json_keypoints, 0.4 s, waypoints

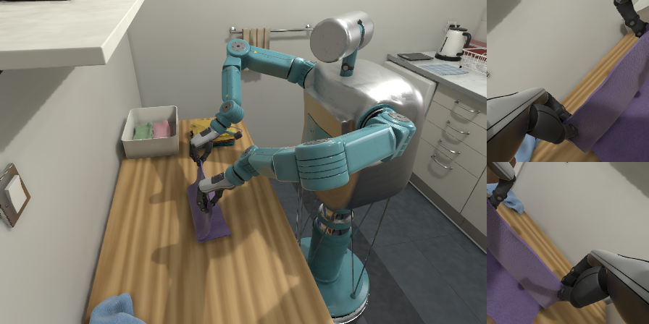R 543 -121 144, 18 2 -98, 97 14 18, 0, tips 16 40 124, 22 49 125, 4 44 123. L 545 111 130, 19 -2 -98, -97 14 -19, 0, tips 15 -41 124, 22 -51 126, 3 -50 127. Base. Camera 604 815 772, -20 -80 -56, -97 24 0
{"right": {"points": [521.9, -123.4, 261.9, 533.7, -122.2, 142.1, 553.2, -119.5, 145.7], "thumb": [15.9, 40.5, 123.7], "index": [21.8, 49.4, 125.4], "middle": [4.2, 43.8, 122.7]}, "left": {"points": [522.2, 113.7, 248.2, 534.8, 112.5, 128.4, 554.2, 109.7, 132.2], "thumb": [15.5, -41.0, 124.4], "index": [21.7, -50.6, 125.8], "middle": [3.1, -50.0, 127.1]}, "base": [0.0, 0.0, 0.000]}

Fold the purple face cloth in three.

{"right": {"points": [490.5, -123.3, 240.7, 508.3, -121.2, 121.6, 527.6, -118.4, 126.2], "thumb": [21.0, 77.8, 102.1], "index": [16.8, 20.8, 108.5], "middle": [5.8, 34.9, 117.3]}, "left": {"points": [496.5, 115.0, 223.1, 509.3, 113.5, 103.4, 528.8, 110.8, 107.2], "thumb": [20.9, -80.7, 100.6], "index": [17.3, -22.4, 110.0], "middle": [5.8, -32.9, 116.8]}, "base": [0.0, -0.3, 0.000]}
